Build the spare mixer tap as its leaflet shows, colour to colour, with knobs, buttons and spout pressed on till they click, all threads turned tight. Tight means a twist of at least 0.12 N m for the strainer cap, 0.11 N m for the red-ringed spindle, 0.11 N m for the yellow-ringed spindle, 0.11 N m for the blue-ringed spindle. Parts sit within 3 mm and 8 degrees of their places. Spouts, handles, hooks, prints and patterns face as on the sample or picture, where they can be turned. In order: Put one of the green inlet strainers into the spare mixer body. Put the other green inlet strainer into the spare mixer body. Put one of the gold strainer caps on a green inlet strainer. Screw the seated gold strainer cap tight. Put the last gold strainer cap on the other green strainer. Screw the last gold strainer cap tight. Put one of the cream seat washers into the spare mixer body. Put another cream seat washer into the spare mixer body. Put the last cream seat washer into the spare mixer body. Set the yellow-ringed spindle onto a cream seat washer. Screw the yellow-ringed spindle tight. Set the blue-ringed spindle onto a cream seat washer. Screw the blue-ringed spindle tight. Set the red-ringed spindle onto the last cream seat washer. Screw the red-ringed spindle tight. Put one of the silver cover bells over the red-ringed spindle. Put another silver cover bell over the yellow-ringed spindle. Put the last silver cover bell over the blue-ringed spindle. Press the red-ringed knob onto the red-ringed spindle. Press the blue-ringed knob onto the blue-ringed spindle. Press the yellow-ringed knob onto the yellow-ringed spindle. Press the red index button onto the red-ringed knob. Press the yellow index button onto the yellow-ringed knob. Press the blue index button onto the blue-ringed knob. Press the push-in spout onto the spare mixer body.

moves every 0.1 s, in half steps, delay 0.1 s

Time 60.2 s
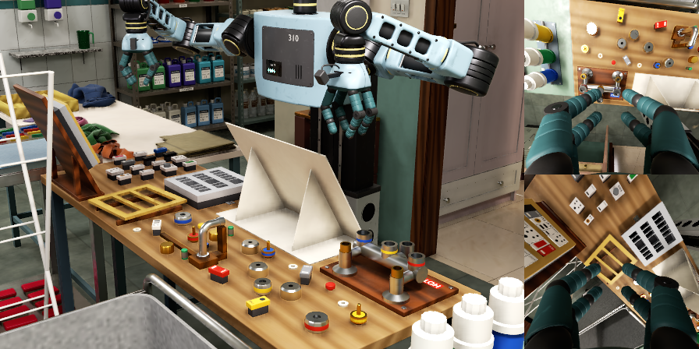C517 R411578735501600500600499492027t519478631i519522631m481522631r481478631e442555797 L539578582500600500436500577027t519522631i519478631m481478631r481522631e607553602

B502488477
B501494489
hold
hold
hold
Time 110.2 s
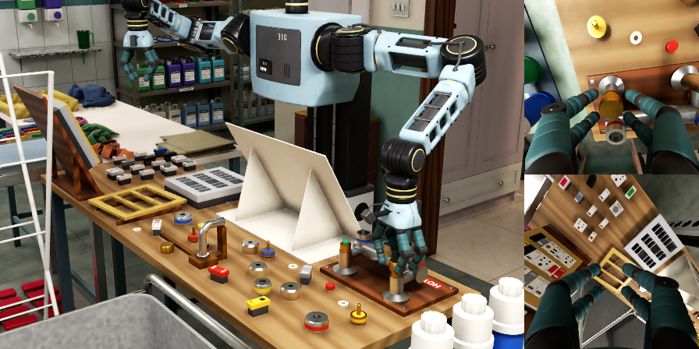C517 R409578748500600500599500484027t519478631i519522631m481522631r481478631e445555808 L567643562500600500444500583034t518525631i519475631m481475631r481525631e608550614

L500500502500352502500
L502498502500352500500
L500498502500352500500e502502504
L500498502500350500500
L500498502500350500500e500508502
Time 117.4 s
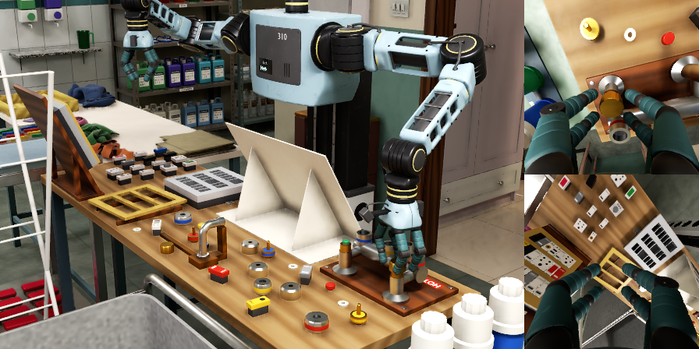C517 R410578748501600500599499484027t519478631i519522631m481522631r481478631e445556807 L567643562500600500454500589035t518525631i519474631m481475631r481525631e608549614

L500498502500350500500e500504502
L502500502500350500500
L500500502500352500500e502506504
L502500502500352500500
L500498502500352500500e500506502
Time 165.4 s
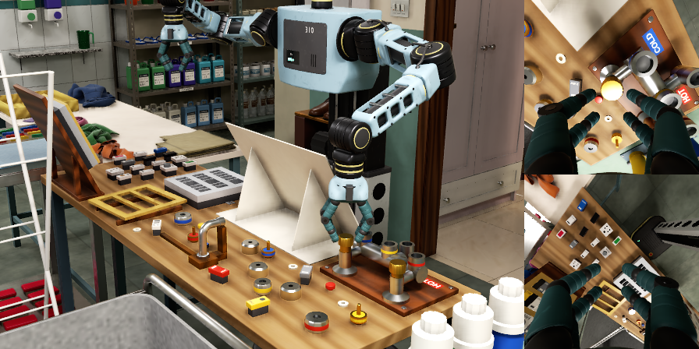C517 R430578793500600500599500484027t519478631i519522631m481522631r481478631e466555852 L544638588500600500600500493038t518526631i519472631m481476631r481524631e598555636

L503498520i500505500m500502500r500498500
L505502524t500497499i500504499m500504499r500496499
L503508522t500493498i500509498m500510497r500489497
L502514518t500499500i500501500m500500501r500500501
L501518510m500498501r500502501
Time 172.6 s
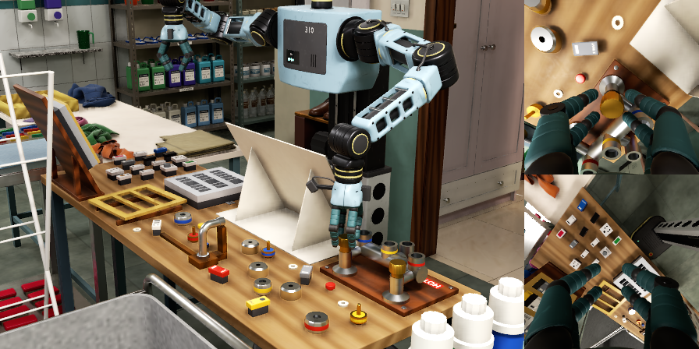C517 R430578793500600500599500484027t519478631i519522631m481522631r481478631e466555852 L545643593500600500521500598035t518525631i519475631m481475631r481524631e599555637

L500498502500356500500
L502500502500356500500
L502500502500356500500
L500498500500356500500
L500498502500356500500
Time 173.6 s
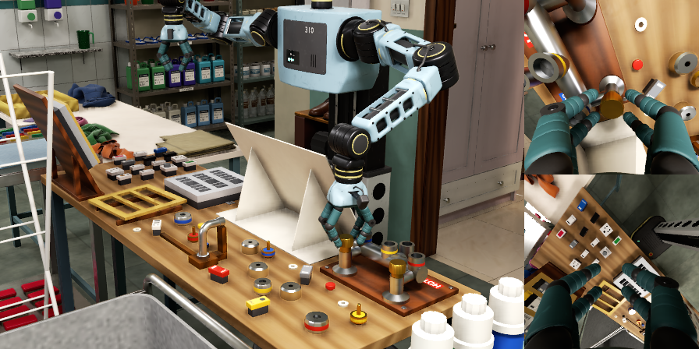C517 R430578793501600500599500484027t519478631i519522631m481522631r481478631e466555852 L545643593500600500407500463035t518525631i519475631m481476631r481525631e599556637

L500498502500356500500
L502498502500356500500
L502498502500356500500
L502498502500356500500
L500498502500356500500
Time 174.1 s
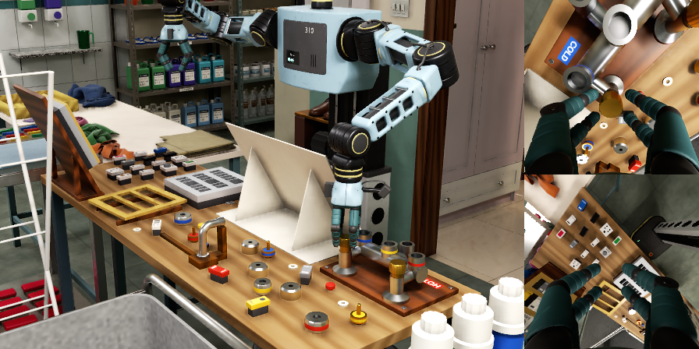C517 R430578793501600500599500484027t519478631i519522631m481522631r481478631e465555852 L545642593500600500478500402034t518525631i519475631m481475631r481525631e599555637

L500498502500356500500
L502500502502356500500t500496500i500504500m500503500r500496500
L502500502500356500500t500497499i500505499m500506499r500495499
L502498500500356502500t500496500i500504500m500503500r500497500
L500498502500356500500t500497499i500505499m500506498r500494498
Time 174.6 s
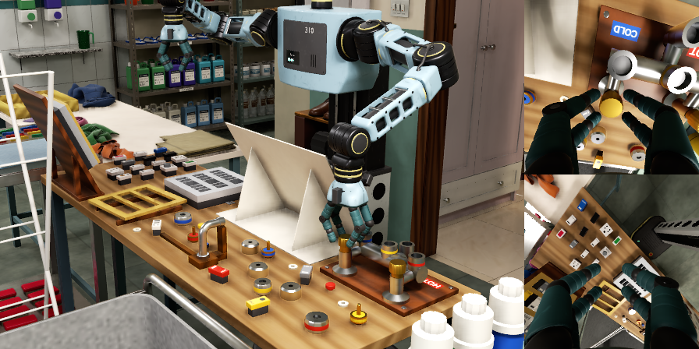C517 R430578793501600500599499484027t519478631i519522631m481522631r481478631e465555852 L545642593500600500576500434030t518523631i519477631m481477631r481523631e599556637

L502498502500364502500t500497501i500503501m500504501r500496501
L500498502500404500500t500489501i500510501m500510501r500490501
Lt500498500i500503500m500503500r500497500
Lt500497500i500503500m500503500r500497500
Lt500497499i500502499m500503499r500498499
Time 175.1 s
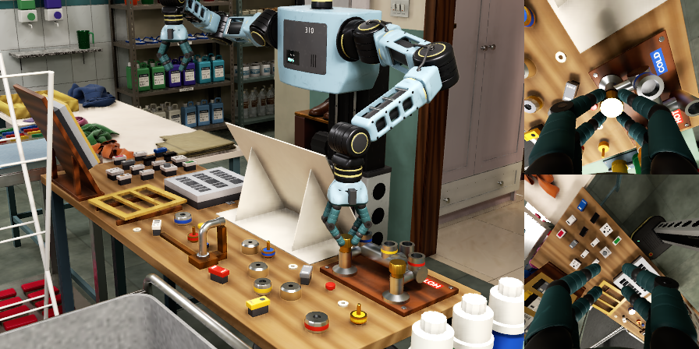C517 R430578793500600500599500484027t519478631i519522631m481522631r481478631e465555852 L545642593500600500599500513016t518516631i519485631m481485631r481515631e599556637

Lt500492498i500509497m500510497r500491497
Lt500488496i500516494m500516494r500484494
Lt500487495i500518492m500518492r500482492
L502498502500508500500t500490496i500514494m500514494r500487495
L500498502500546500500t500492497i500511495m500510495r500491496
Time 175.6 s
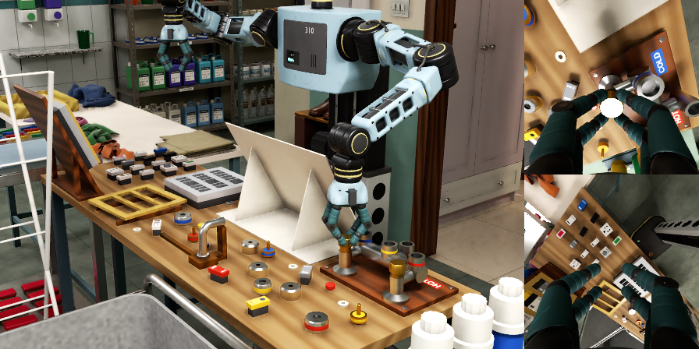C517 R430578793500600500599500484027t519478631i519522631m481522631r481478631e465555852 L545642593500600500599500514010t519513631i519487630m481489630r481511630e599556637

L500498502500592500500
L500498502500628500500e498494498
L502498502500642500500t499492497i500513495m500512495r500489495
L502498502500644500500t499490496i500515494m500514494r500487494
L502498502500644500500t499489496i500516493m500516493r500485494
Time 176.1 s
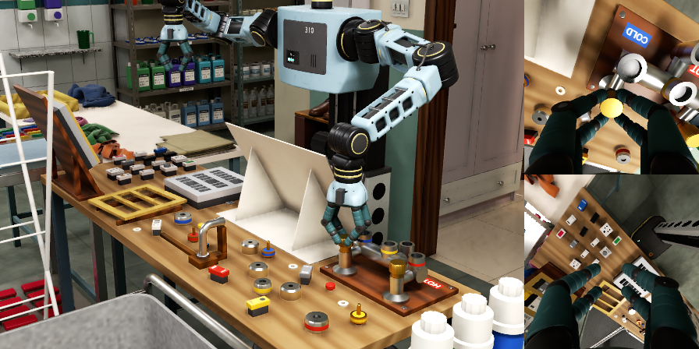C517 R430578793500600500599500484027t519478631i519522631m481522631r481478631e466555852 L545643593500600500581500442010t519513630i519487630m481489630r481511630e599555637

L502498502500644500500
L502498502500644500500r500486494
L502498502498644500500i500517493
L502498502498644500500
L502498502500644500500
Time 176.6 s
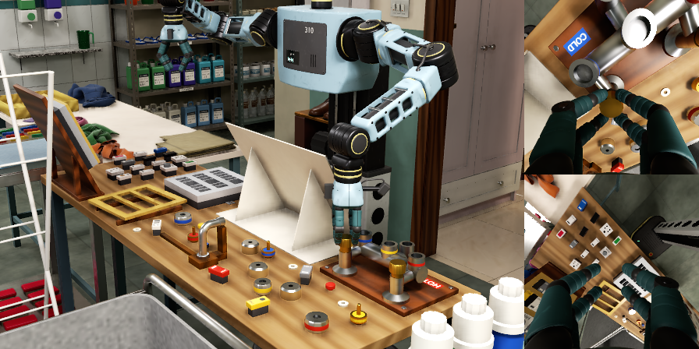C517 R430578793501600500599499484027t519478631i519522631m481522631r481478631e466555852 L545643593500600500488500401009t519512630i519487630m481489630r481511630e599556637

L502498500500644500500
L502498500500644500500
L502498500500644502500
L502498500500644500500
L502498500500644500500e498494498
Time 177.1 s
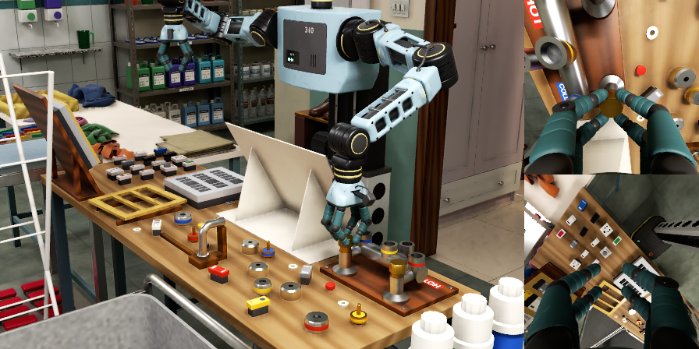C517 R430578793501600500599499484027t519478631i519522631m481522631r481478631e466555852 L545643593500600500407500464008t519512630i519488630m481489630r481511630e599556637

L502498500498644500500
L502498500500644502500
L502498500500644502500
L502498500500644500500
L500498500498644500500
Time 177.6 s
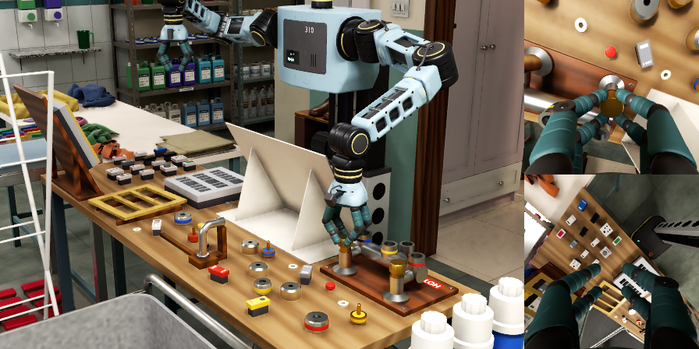C517 R430578793501600500599499484027t519478631i519522631m481522631r481478631e466555852 L545643593500600500424500565008t519512631i519488630m481489630r481511630e599555637

L500498500500644500500
L500498500500644500500
L500498500500644500500
L500498500500644500500
L500498500500636500500i500515493m500515493
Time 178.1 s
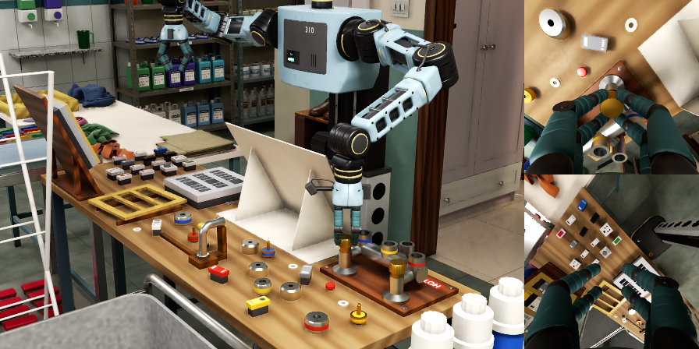C517 R430578793500600500599500484027t519478631i519522631m481522631r481478631e466555852 L545643593500600500510500599008t519512631i519488630m481489630r481511630e599556637

L500498502500596500500t500495498i500508496m500508496r500492496
L500498502500552502500t499505499i500496499m500496499r500504499
Lt499512501i500488501m500487501r500513501
Lt499512501i500487501m500486501r500514501
Lt500510501i500488501m500486501r500514501
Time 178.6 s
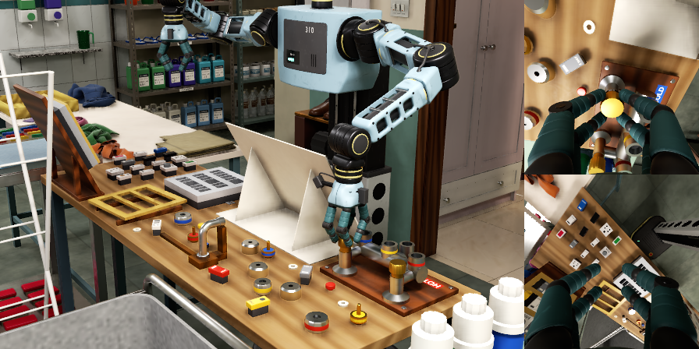C517 R430578793500600500599500484027t519478631i519522631m481522631r481478631e466555852 L545643593499600500568500573016t519517630i519485630m481486630r481515630e599556637

L502498502t500504500i500494500m500494500r500506500
Lt500501500i500498500m500498500
Lt500499500r500499500
Li500501500
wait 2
L500498502500452500500
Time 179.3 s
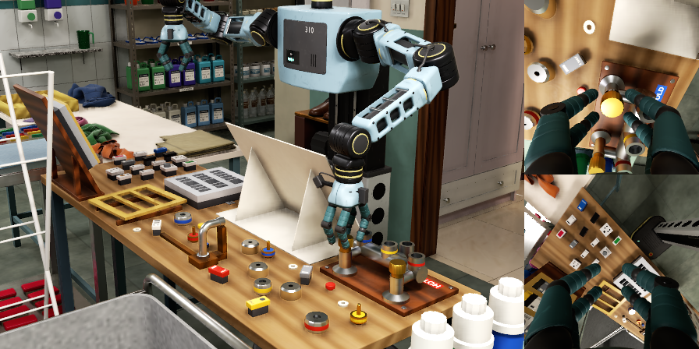C517 R430578793500600500599500484027t519478631i519522631m481522631r481478631e466555852 L545643593499600500568500573034t518525631i519475631m481475631r481525631e599556637

L500498502500404500500
L500498502500366500500e498496498
L502500502500358500500
L502500502500356500500
L502500502500356500500
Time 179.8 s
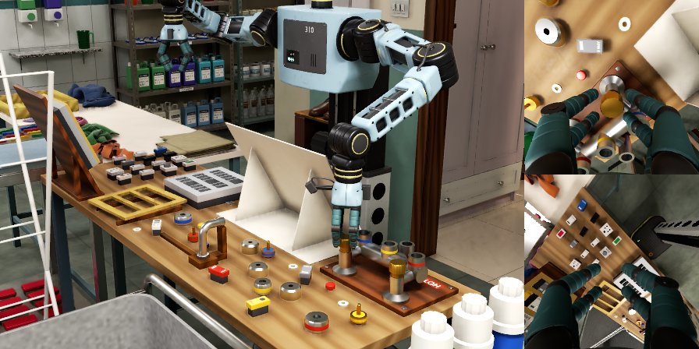C517 R430578793500600500599500484027t519478631i519522631m481522631r481478631e466555852 L545643593500600500520500598034t518525631i519475631m481475631r481525631e599556637

L500498502500356500500
L502498502500356500500
L502498502500356500500
L502498502500356500500
L500498502500356500500
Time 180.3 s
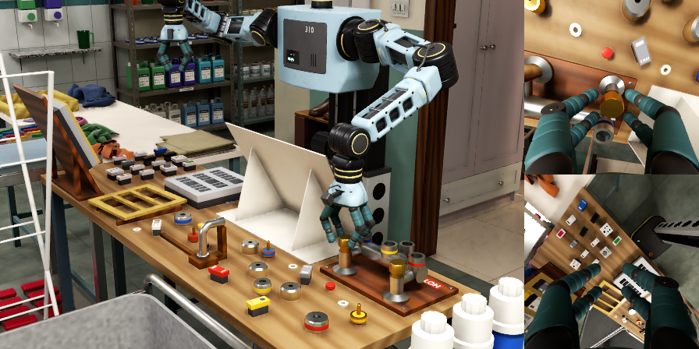C517 R430578793501600500599499484027t519478631i519522631m481522631r481478631e466555852 L545643593500600500417500556034t518525631i519475631m481475631r481525631e599556637

L500500502500356500500
L500498502500356500500e496496497
L502500502500356500500
L502498502500356500500
L502498502500356500500
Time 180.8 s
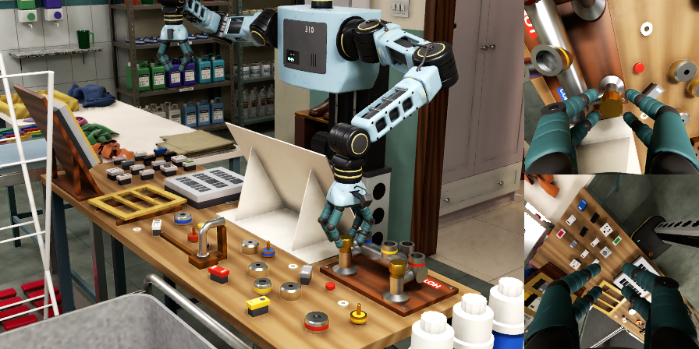C517 R430578793501600500599500484027t519478631i519522631m481522631r481478631e466555852 L545643593500600500407500463034t518525631i519475631m481475631r481525631e599555637

L500498502500356500500
L500498502500356500500
L500500502500356500500
L502500502500356500500
L502498502500356500500
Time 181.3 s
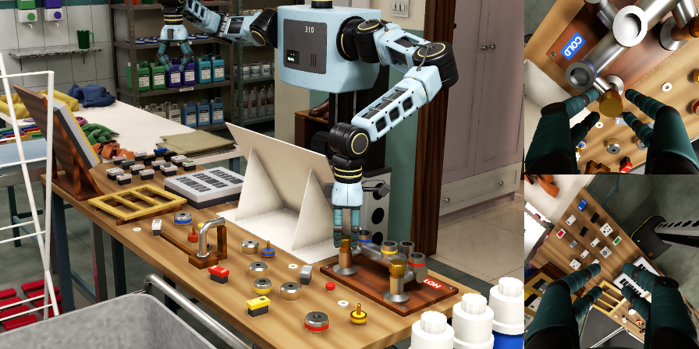C517 R430578793501600500599499484027t519478631i519522631m481522631r481478631e466555852 L545643593500600500499500400034t518525631i519475631m481475631r481525631e599556637

L502498502500356500500t500496500i500504500m500504500r500496500
L500498502500356500500t500496499i500505499m500505499r500495499
L500500502500356502500t500496500i500503500m500504500r500497500
L500500502500356502500t500496499i500506499m500506499r500494499e498494496
L502500502500364502500t500496500i500503500m500503500r500497500
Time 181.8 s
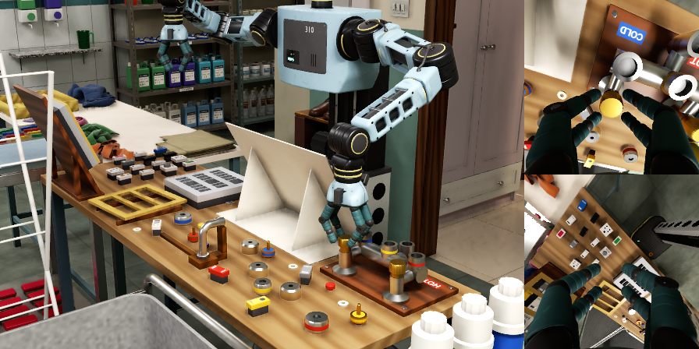C517 R430578793501600500599500484027t519478631i519522631m481522631r481478631e466555852 L545643593500600500588500452027t518522631i519479631m481479631r481521631e599556637

L502498500500404500500t500494500i500506500m500505500r500494500
Lt500496499i500505499m500505499r500495499
L500498502500484500500t500497501i500503501m500503501r500497501
L500498502t500496501i500503501m500503501r500497501
Lt500501501i500498501m500503501r500497501
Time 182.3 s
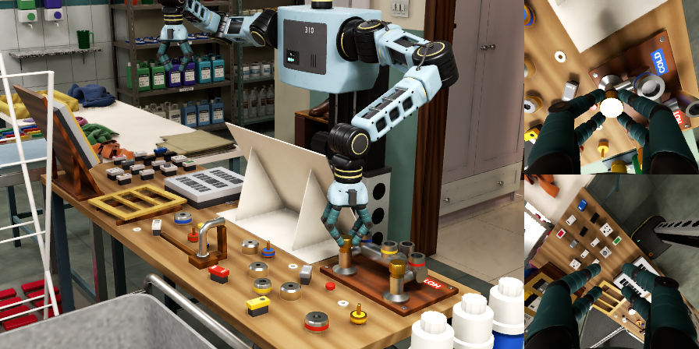C517 R430578793500600500599500484027t519478631i519522631m481522631r481478631e466555852 L545643593500600500599500514016t518516631i519484630m481485630r481515630e599555637

Lm500504500r500501500
Lt500495498i500506498m500505498r500495498
Lt500490497i500513496m500510496r500490496
Lt500490497i500513496r500489496
L502498502500508500500t500491496i500512495m500511495r500488495
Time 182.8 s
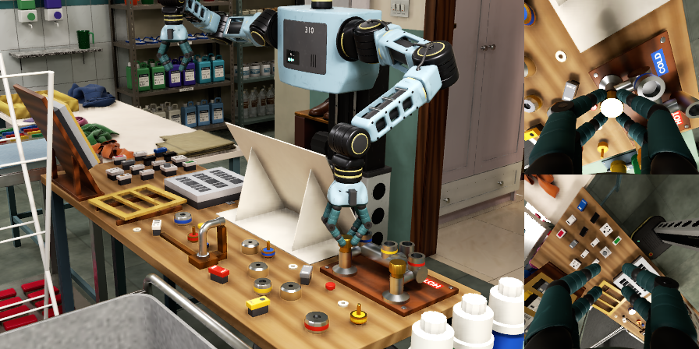C517 R430578793501600500599499484027t519478631i519522631m481522631r481478631e465555852 L545643593500600500599500514011t519513631i519486631m481488631r481513631e599555637

L502498502500548500500
L500498502500594500500t500492497
L500498502500628500500i500512495r500490496
L502498502500640500500i500514494m500511495r500488495
L502498502500644500500t499491496i500516493m500513494r500487494
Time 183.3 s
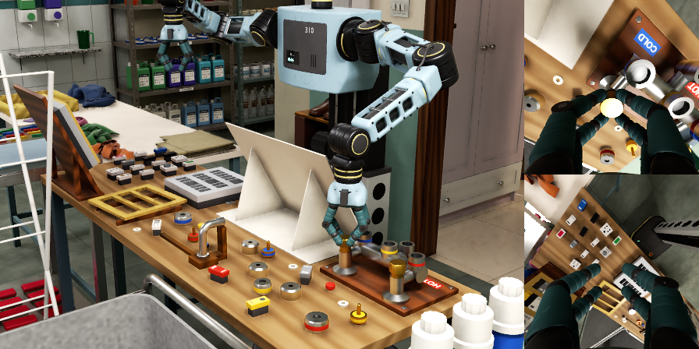C517 R430578793501600500599499484027t519478631i519522631m481522631r481478631e466555852 L545643593500600500596500471010t519512631i519486631m481489630r481512630e599555637

L502498502498644500500t499490496i500518492m500514494r500485494
L502498502498644500500
L502498502498644500500r500486494
L502498502500644500500
L502498500500644500500
